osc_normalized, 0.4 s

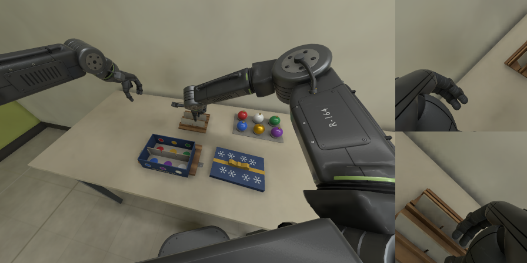R 613 -97 83, 0 0 -100, 92 -40 0, 22, tips 13 22 105, 20 57 106, 5 56 106, -8 34 55, -18 33 50. L 638 151 222, 0 -1 -100, -89 46 0, 38, tips 13 -14 104, 20 -64 105, 5 -64 105, -8 -34 56, -18 -33 50. Base. Camera 132 -14 527, 65 -12 -75, -18 -98 0

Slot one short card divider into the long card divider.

[0.000, 0.003, -0.045, 0.000, 0.000, 0.000, 0.70, -0.001, 0.037, -0.006, 0.004, -0.039, -0.008, 0.000, -0.032, -0.006, 0.000, 0.000, 0.000, 0.000, 0.000, 0.000, -0.001, 0.002, 0.001, 0.000, 0.000, 0.000, 0.05, 0.000, 0.000, 0.000, 0.000, 0.000, 0.000, 0.000, 0.000, 0.000, 0.000, 0.000, 0.000, 0.000, 0.000, 0.000, 0.000, 0.000, 0.000]
